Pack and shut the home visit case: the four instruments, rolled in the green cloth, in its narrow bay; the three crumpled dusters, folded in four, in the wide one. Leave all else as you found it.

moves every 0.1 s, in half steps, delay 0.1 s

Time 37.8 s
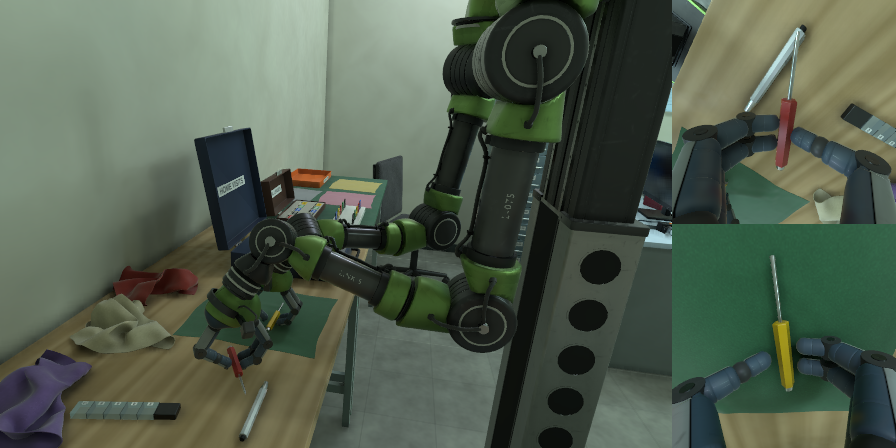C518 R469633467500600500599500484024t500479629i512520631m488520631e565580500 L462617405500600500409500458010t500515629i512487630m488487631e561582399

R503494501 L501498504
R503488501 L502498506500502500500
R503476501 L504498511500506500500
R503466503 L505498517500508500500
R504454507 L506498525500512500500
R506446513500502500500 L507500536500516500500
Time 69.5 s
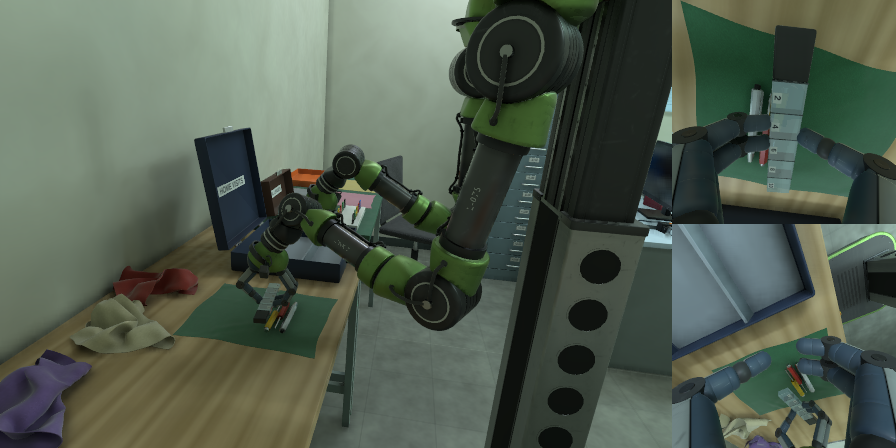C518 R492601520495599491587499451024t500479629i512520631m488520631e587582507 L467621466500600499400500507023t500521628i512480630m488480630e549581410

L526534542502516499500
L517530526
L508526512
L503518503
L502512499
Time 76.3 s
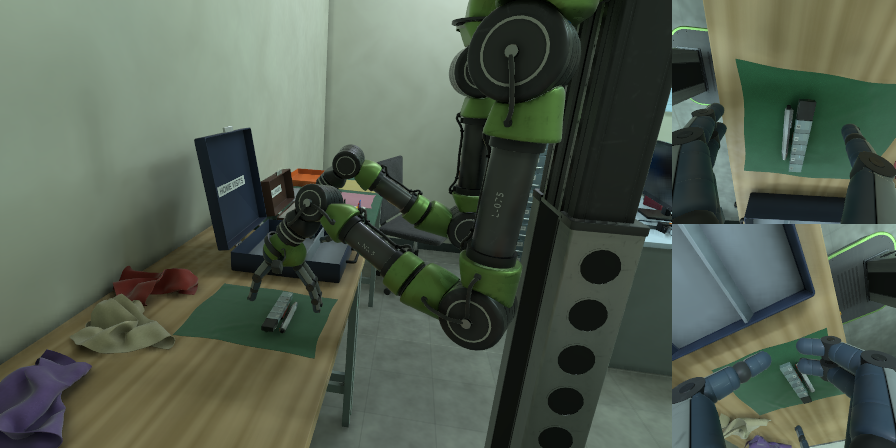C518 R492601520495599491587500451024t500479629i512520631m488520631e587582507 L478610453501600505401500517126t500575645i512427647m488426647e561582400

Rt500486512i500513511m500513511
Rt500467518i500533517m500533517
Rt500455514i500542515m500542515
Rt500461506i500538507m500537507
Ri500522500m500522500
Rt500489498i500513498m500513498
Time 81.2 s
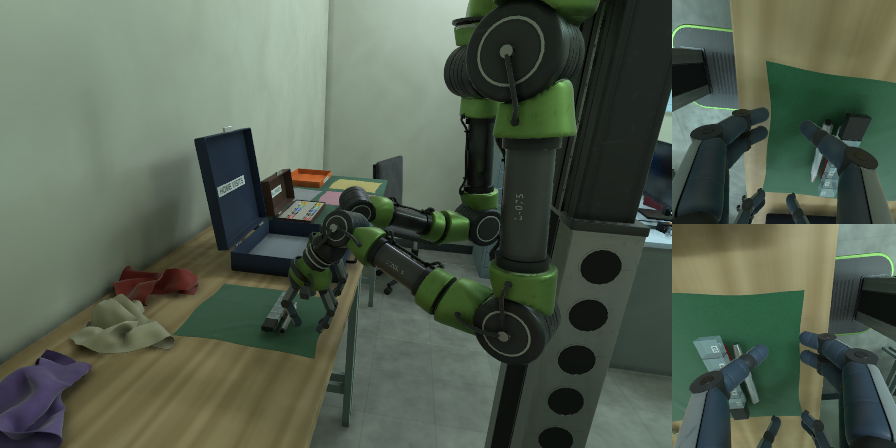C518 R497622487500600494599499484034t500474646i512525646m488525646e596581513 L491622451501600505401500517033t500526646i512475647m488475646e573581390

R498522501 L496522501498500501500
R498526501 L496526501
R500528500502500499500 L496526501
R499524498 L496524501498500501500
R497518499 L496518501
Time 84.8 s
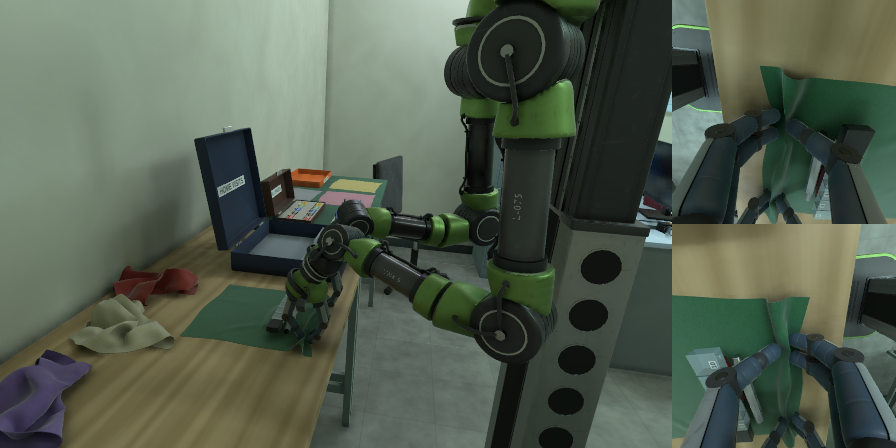C518 R496630487499600496599500484005t500489645i512512646m488511646e596581513 L489630452500600503401500517004t500510645i512488646m488488646e572581391

Rt500504500m500495500 L504506499t500495500i500504500m500505500
Rt500504500i500496500m500495500 Lt500496500m500505500
Rt500504500m500495500 Lt500496500i500504500m500505500
Rt500505500i500496501m500495500 Lt500501500m500506500
Rt500501500m500494500 L504506499i500505500m500506499
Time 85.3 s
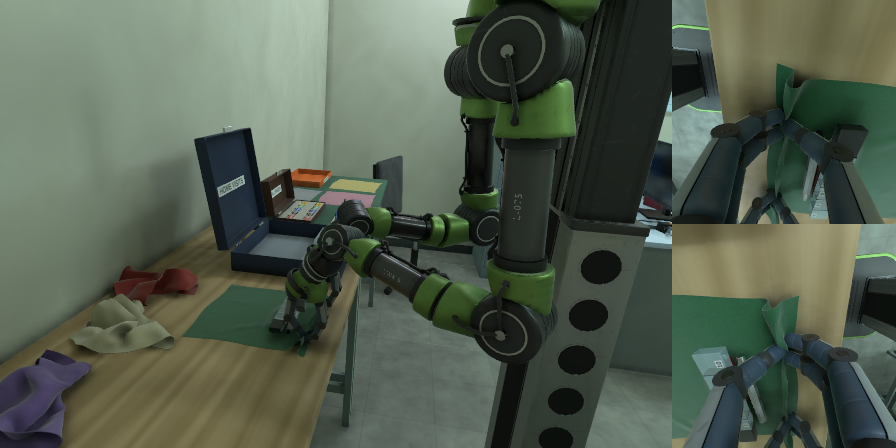C518 R496630487499600496599500484000t500493646i512509646m488507647e596581513 L489630452500600503401499517000t500506646i512491646m488493647e572581391

Rt500500499i500495500m500494499 L502506499i500505500m500502499
Rt500500499i500494499 Lt500499500i500505500
Ri500493499 L499504498t500499500i500505500
R500504500 Lt500496498i500503498m500504498
Rt500509496i500494497m500492496 Lt500488494i500509496m500511496
Rt500517492i500489494m500486493 L500506500t500480489i500514492m500517492
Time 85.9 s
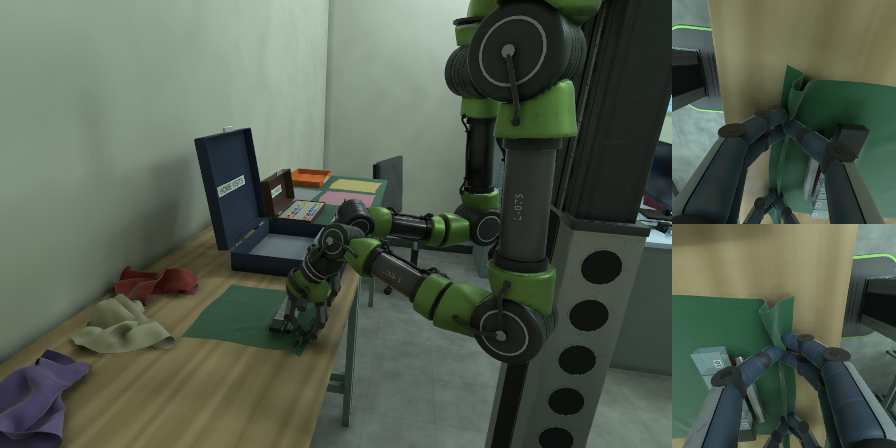C518 R497630487500600496599500484000t500491646i512505647m488504648e596581513 L490630452500600503401500517000t500508646i512496647m488495647e572581391

Rt500523487i500484491m500481490 Lt500478488i500517492m500518491
Lt500479488i500516492
hold
R503504501
hold
L501506497
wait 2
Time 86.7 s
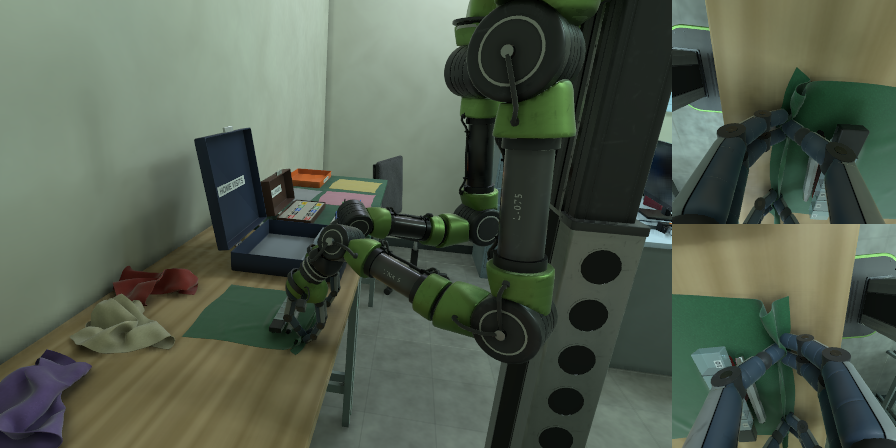C518 R496630487499600496599500484000t500492645i512504646m488503647e596581513 L489630452500600503401500517000t500506645i512496646m488496647e572581391

R503506501
L502504499
hold
hold
R503504501 L501506497
hold
hold
hold
L502504499
R502506499
hold
L501506497
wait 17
R501502502 L502502499
R499500503 L499500498
R494494502502500499500 L497494499
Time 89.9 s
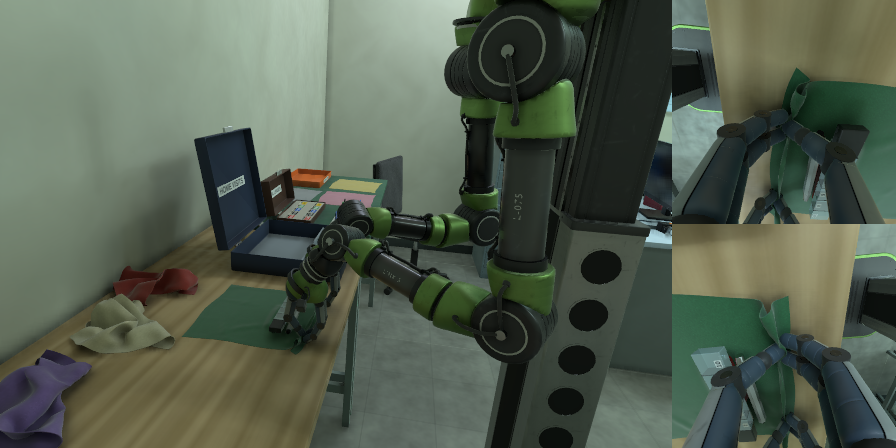C518 R496630487499600496599500484000t500492645i512504646m488503647e596581513 L489630452500600503401500517000t500506645i512496646m488496647e572581391

R492486502 L496486499
R489478504501500497500 L492478501499500498500
R487474504501500496500 L490474501499500496500
R483474505499500492500 L486474502499500492500
R478476505498500488500 L482474504498500488500
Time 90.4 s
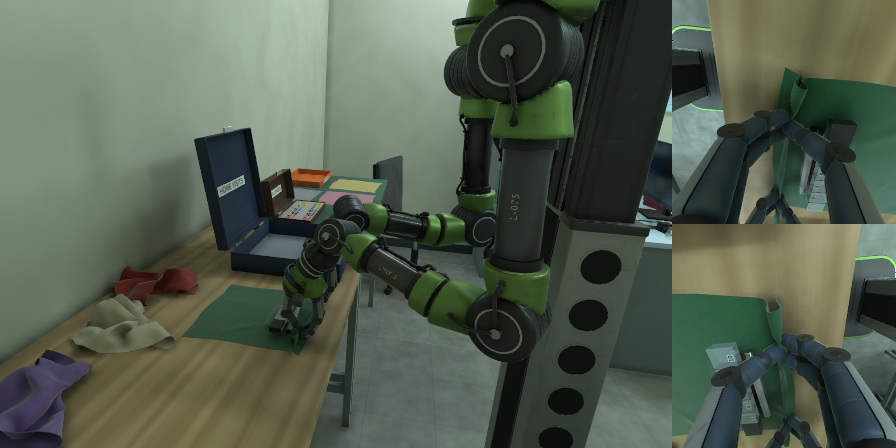C518 R494627488501600497599498484000t500492645i512504646m488503647e593581512 L488627452502600503401501517000t500506645i512496646m488496647e570581392

R474478504497502484500 L476476503497498484500
R472478505498502482500 L474478504496500482500
R472482505498500482500 L472482505496500482500
R472484505498500482500 L470484505496500482500
R470488505496500482500 L470486503496500482500
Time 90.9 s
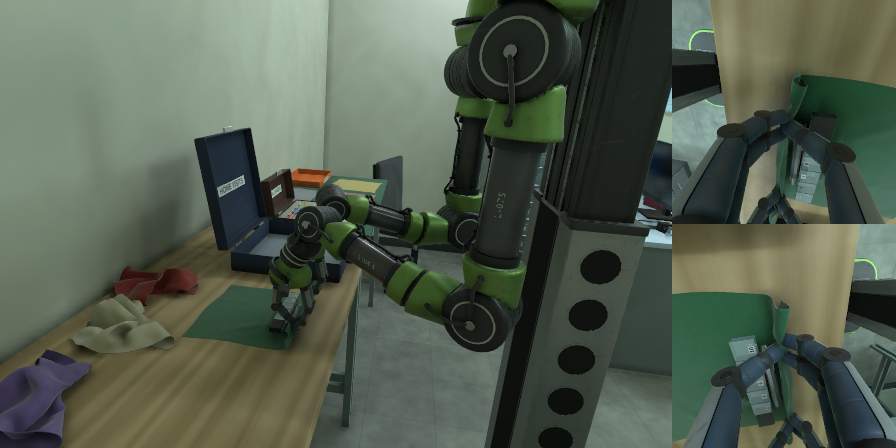C518 R489623489512599495598487483000t500492645i512504646m488503647e583582508 L483623453513599501402512517000t500506645i512496646m488496647e563582399

R468490506496500482500 L468490504496500480500
R466492506496500482500 L468492504496500480500
R466494506498500480500 L466494506498500480500
R466496506498500480500 L466496505498500482500
R466496506498500480500 L466498505498500482500
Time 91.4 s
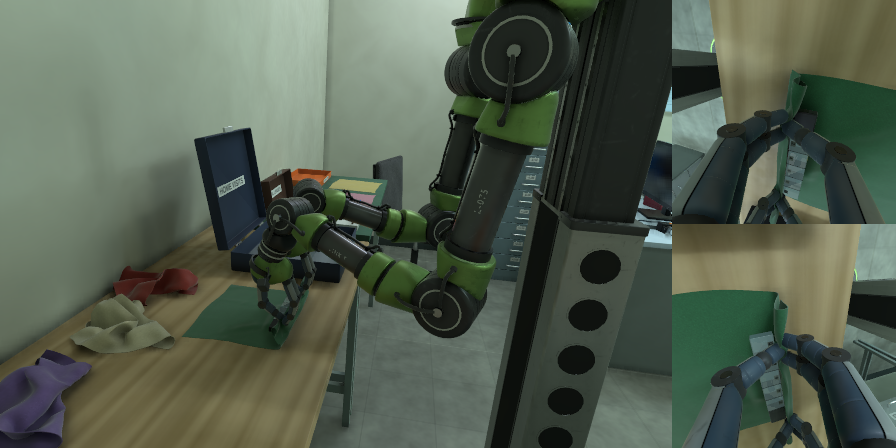C518 R482621490527596493595472484000t500492645i512504646m488503647e567581505 L476621454528596499405527516000t500506645i512496646m488496647e549581407

R466498506496500480500 L468500504496500480500
R468500506496500480500 L468500504496500480500
R470502505496500482500 L470502505496500480500
R474504504497500484500 L472502505497500484500
R480502504498500488500 L480502502498500488500
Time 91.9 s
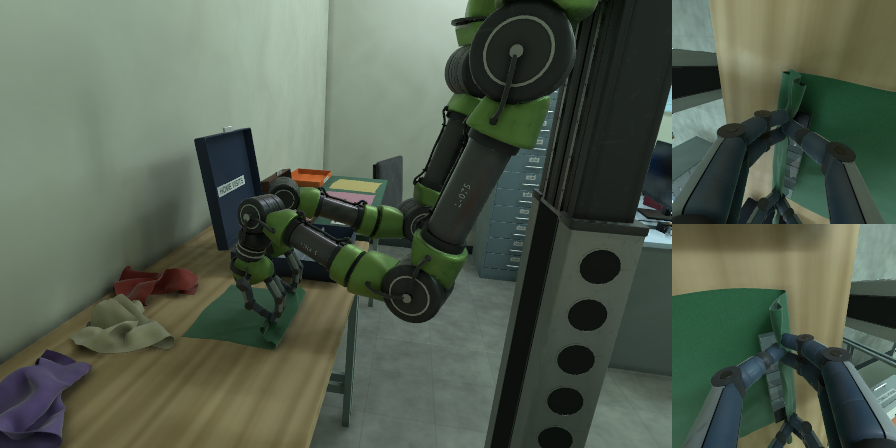C518 R476621491538592490591460485000t500492645i512504646m488503647e556579505 L470621455539592497409539516000t500506645i512496646m488496647e539578412

R486500502499500492500 L486500502498500492500
hold
L498498501499500498500
hold
R503500501500500500500
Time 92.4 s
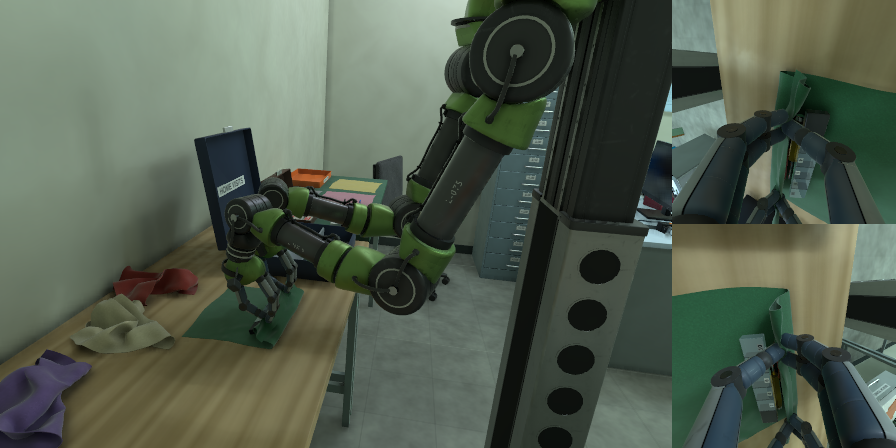C518 R473621491543590490588456485000t500492645i512504646m488503647e550577504 L468621456544590496411544515000t500506645i512496646m488496646e534576415

hold
hold
hold
hold
hold
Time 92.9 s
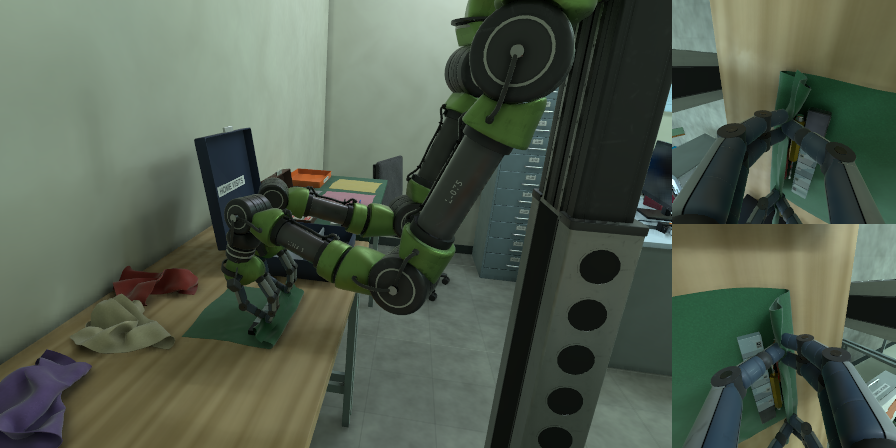C518 R474622491543590490588456485000t500492645i512504646m488503647e550577504 L467621456544590496412544515000t500506645i512496646m488496647e534576415

hold
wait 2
R498498501 L499498498
R496496501499500498500 L497498499499500498500
R492494501499500496500 L492496501501498496500
R488494502498502494500 L488494502500498494500
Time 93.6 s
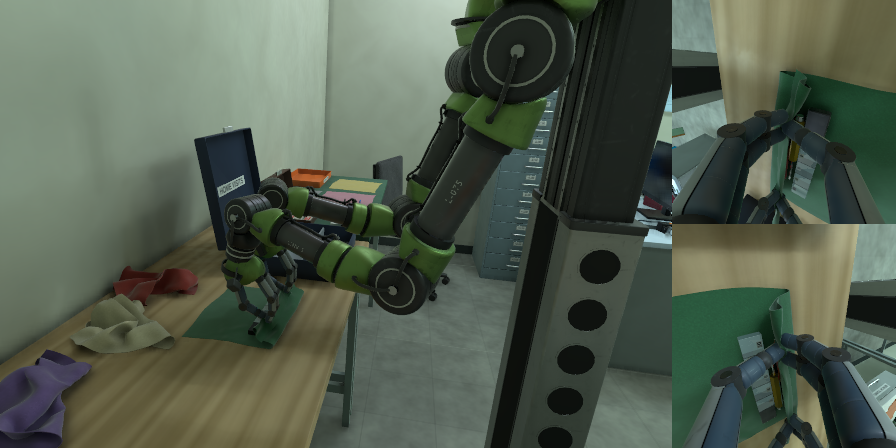C518 R473621491543590490588456485000t500492645i512504646m488503647e550577504 L467621456544590496412544515000t500506645i512496646m488496647e534576415

R482494504498502492500 L482492502500498494500
R478492505498502492500 L478490503499500492500
R477492505498500492500 L476492503499500492500
R477494505497500490500 L476494503501500491500
R477496505497500490500 L476498503499500490500
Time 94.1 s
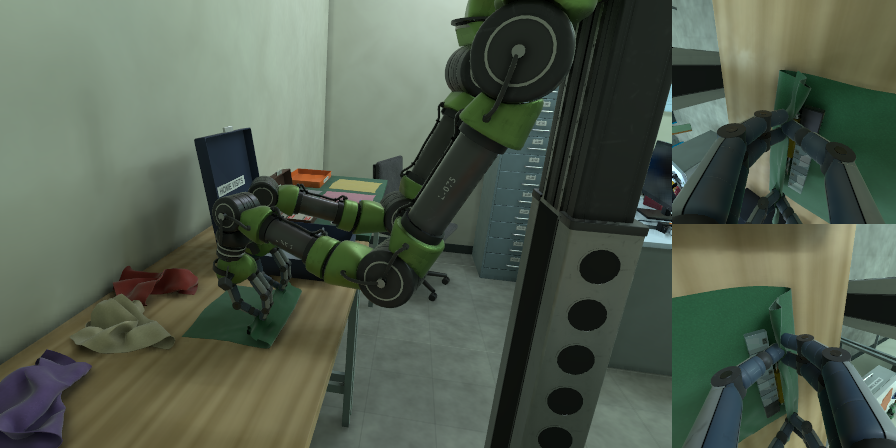C518 R470620492547587488586451485000t500492645i512504646m488503647e544574504 L464620456549587496414549515000t500506645i512496646m488496647e528574417

R476500503497500490500 L474500504499500490500
R476502503497500490500 L474502504499500490500
R474504504497500490500 L474502504499500490500
R477504505499500490500 L478504503499500490500
R480504504499500492500 L482502502499500492500
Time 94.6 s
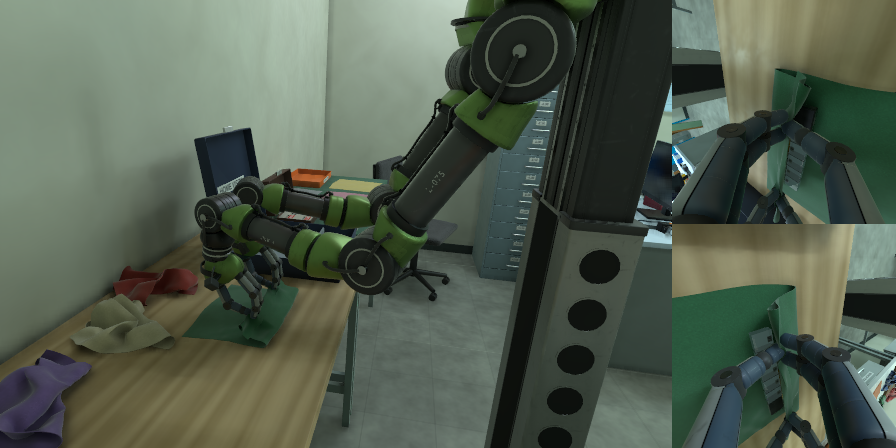C518 R464620493554583486582445486000t500492645i512504646m488503647e535570504 L458620457555583496418555514000t500506645i512496646m488496646e520570420

R486502502500500494500 L485502500498500494500
R492500502 L490500501
R496498501 L496500499499500498500
hold
hold
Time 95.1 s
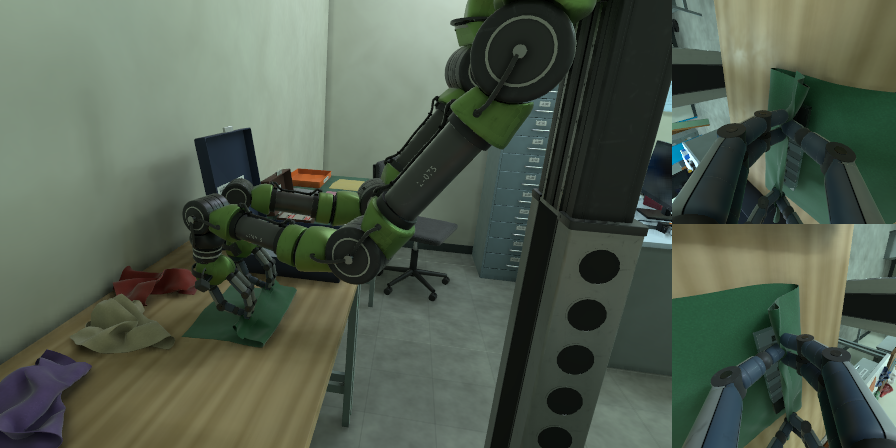C518 R461621493557581486580441486000t500492645i512504646m488503647e530567505 L455621458559581495420559514000t500506645i512496646m488496646e515566421

hold
hold
hold
hold
L502498499
hold
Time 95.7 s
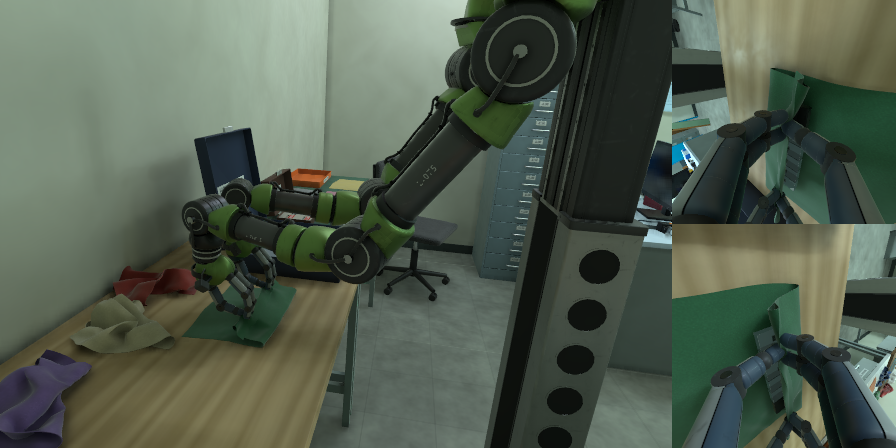C518 R461621493557581486580441486000t500492645i512504646m488503647e530567505 L455621458559581495420559514000t500506645i512496646m488496646e515566421

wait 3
R502500499501500502500 L504500499499500504500
R504502501501500508500 L504500499501500508500
R508504499503500516500 L508504498503500516500
R510506499505500523500 L510506499503500524500
R512508498506500532500 L514510498504500532500
R516512497508500537500 L516512497504500539500
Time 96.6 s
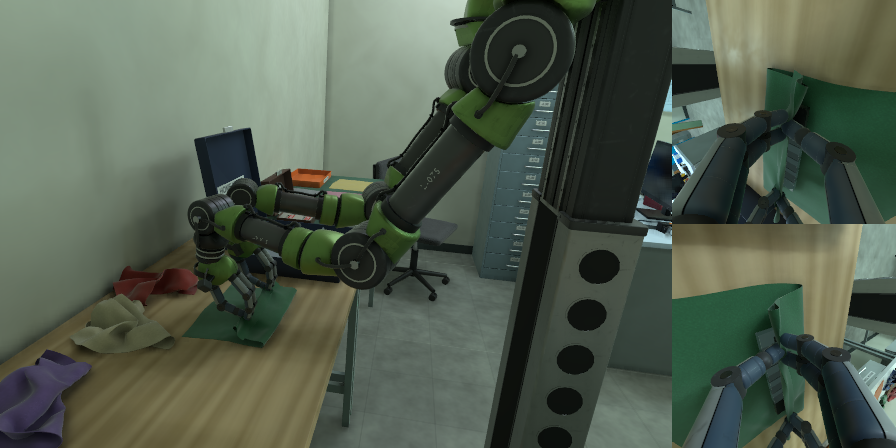C518 R461622493552585487583447486000t500492645i512504646m488503647e534569504 L455622458553585496416553515000t500506645i512496646m488496647e519569420

R516514497509500541500 L516514497505500542500
R516514497509498541500 L516512497507500542500
R514512498508498539500 L514510498506500540500
R512510498507498536500 L511510496505500534500
R510508499505500528500 L510508497502500527500
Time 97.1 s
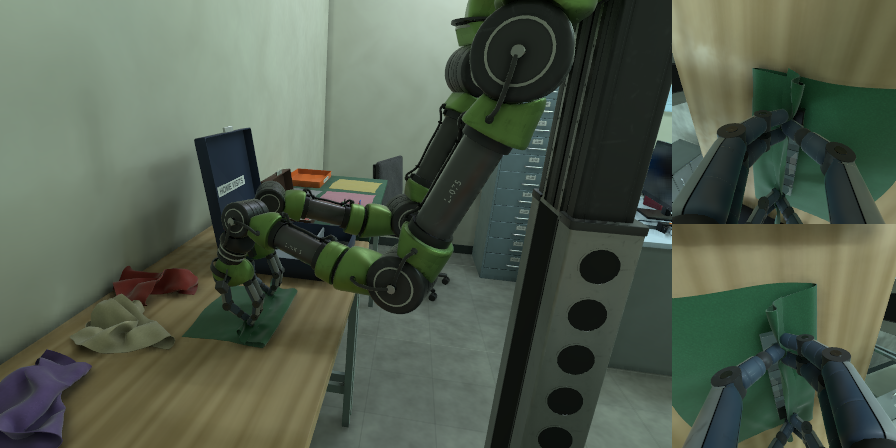C518 R463625493527596492595472484000t500492645i512504646m488503647e550577504 L458625457528596499405527516000t500506645i512496646m488496647e534577414

R508506499504500520500 L508506498502500518500
hold
L502502499502500506500
hold
hold
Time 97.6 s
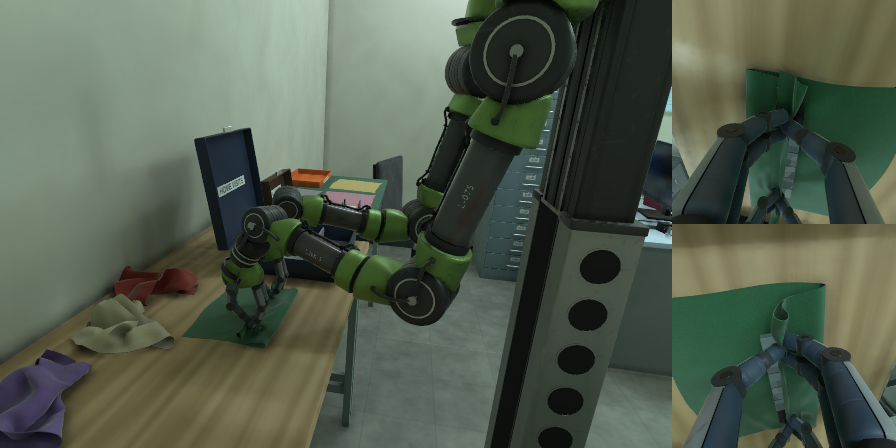C518 R464626493514599495598485484000t500492645i512504646m488503647e559579505 L458626457515599501402515516000t500506645i512496646m488496647e542579411

hold
hold
Rm500482490
Rt500513492i500492495m500490494 Lt500488493i500508495m500509495
Rt500496498i500508499m500508498 Lt500505499i500492499m500492499
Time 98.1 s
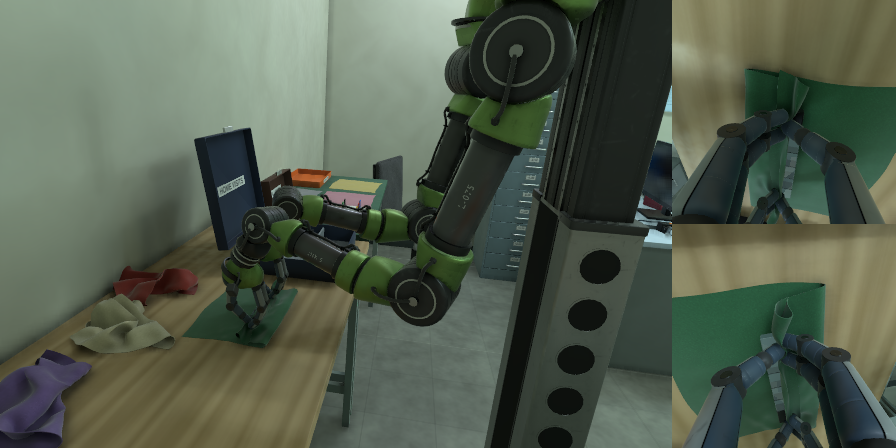C518 R464626493514599495598485484000t500492645i512504646m488503647e559579505 L458626457514599501402514517000t500506645i512496646m488496647e542579411

Rt500483500i500520500m500520499 Lt500519501i500482500m500480500
Rt500480501i500522501m500523500 Lt500522501i500478501m500477500
Rt500482502i500518501m500520501
Rt500491501i500508501m500510501 Lm500491500
Rt500494501m500503501 Lt500505500i500497500
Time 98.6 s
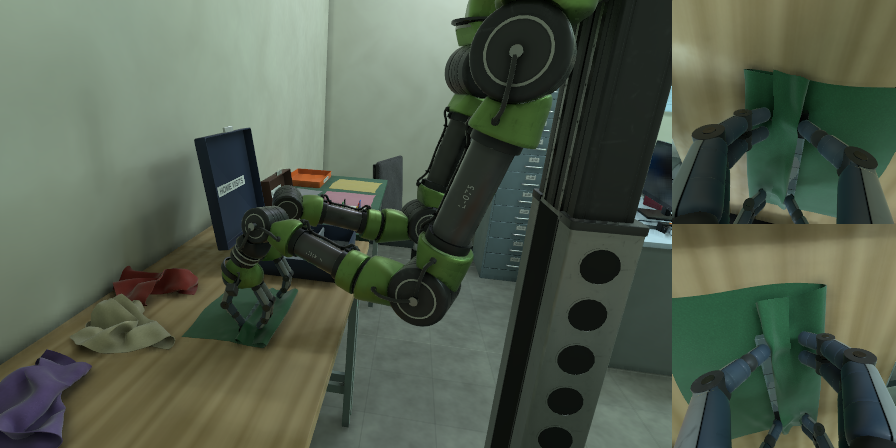C518 R464626493514599495598486484034t500474645i512526646m488526646e559579505 L458626457514599501402514516035t500526645i512474647m488474646e542579411

L502500499t500503501
hold
hold
hold
Rt500497501
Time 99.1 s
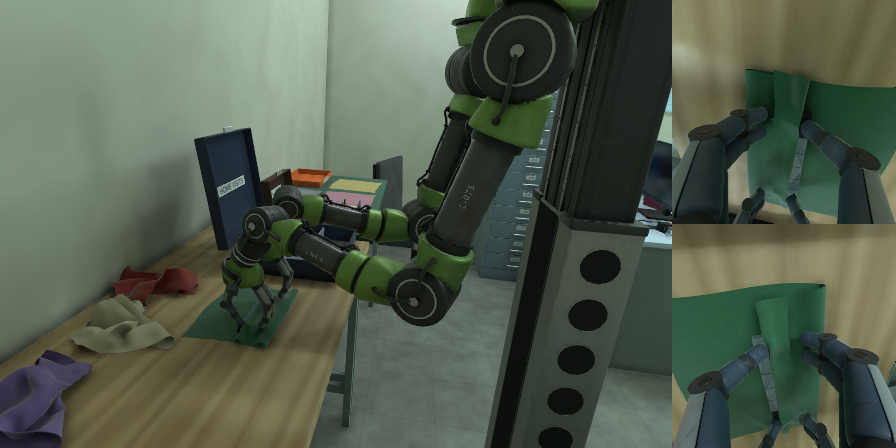C518 R464626493514599495598486484036t500473645i512526647m488526647e559579505 L458626457514599501402514516037t500528645i512474647m488474646e542579411

hold
hold
hold
Lt500501501
hold
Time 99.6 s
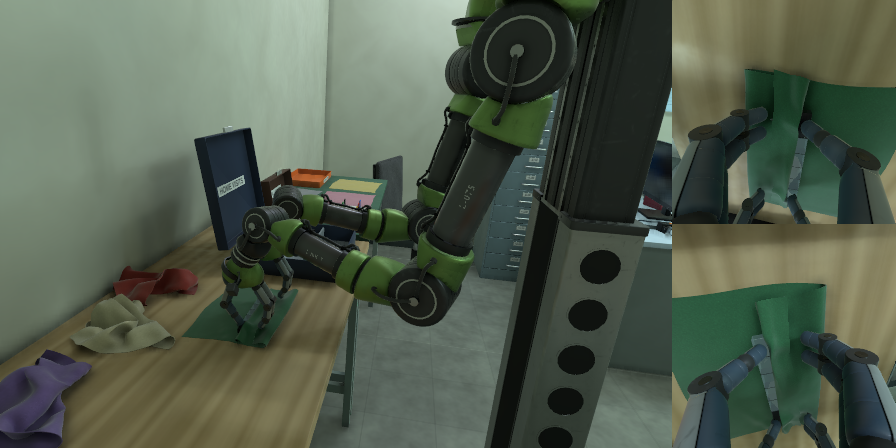C518 R464626493513599495598486484037t500472645i512526647m488526647e559579505 L458626457514599501402514516037t500528645i512474647m488474646e542579411

hold
hold
hold
Rt500498501
hold
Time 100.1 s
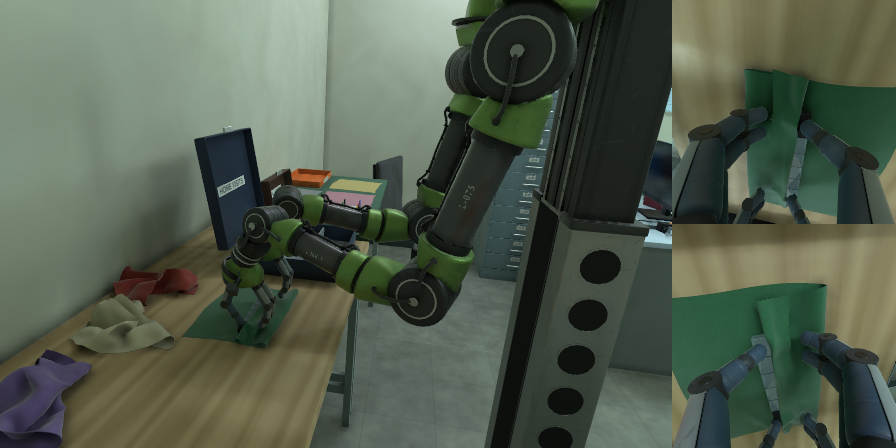C518 R464626493513599495598486484037t500472646i512526647m488526647e559579505 L458626457514599501402514516036t500527646i512474647m488474646e542579411

hold
hold
Lt500501500
Rt500499500
R502500499500500500500
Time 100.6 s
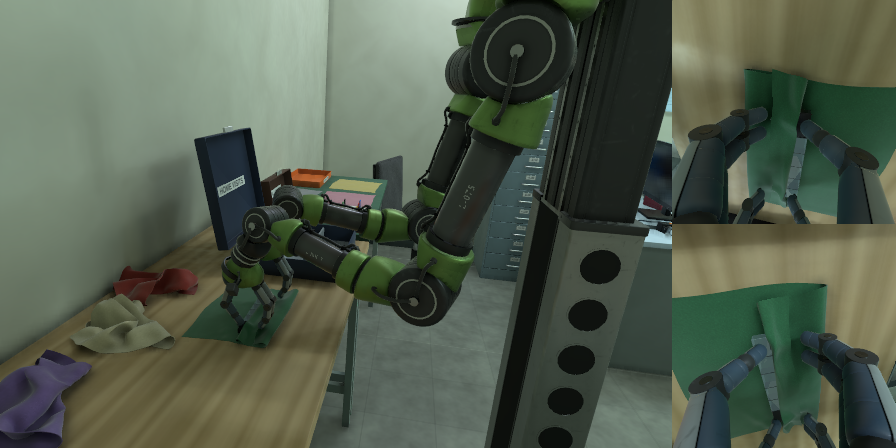C518 R464626493513599495598486484037t500472646i512526647m488526647e559579505 L458626457514599501402514516036t500527646i512474647m488474646e542579411

hold
Lt500502500
hold
Rt500492500i500506500m500506500 Lt500510500i500493500m500493500
Rt500481500i500515500m500515500 Lt500520499i500485500m500485500
R502500499499500503500t500470499i500523500m500522500 L502500499t500532498i500477500m500478500
R502500499t500461496i500527499m500527499 L503498501501500502500t500540496i500473500m500473500
